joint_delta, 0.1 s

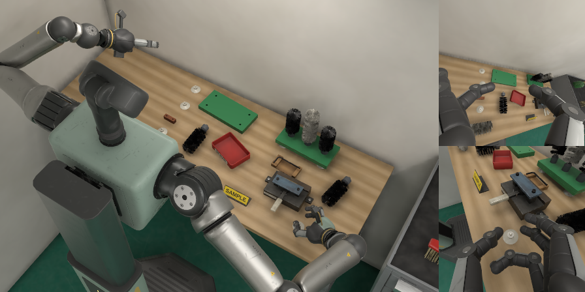R joints -36 60 26 92 -66 28 96, 369 -429 68, 38 71 -60, 91 -41 8, 29, tips 0 -24 145, 23 31 146, 0 22 147, -23 -22 97. L joints 26 76 7 143 -71 -8 -118, 496 250 409, 73 -39 -56, -10 -87 48, 55, tips 0 37 135, 23 -103 129, 0 -36 136, -23 -103 129. Torso joints 782. Base. Camera -481 -709 1696, 48 34 -81, 55 -83 -3

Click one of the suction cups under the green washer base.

R516511480488491478546501t500500500i500500500m500500500r500500501 L498500502500500500500501t500500500i500500500m500500500r500500500 B500500500
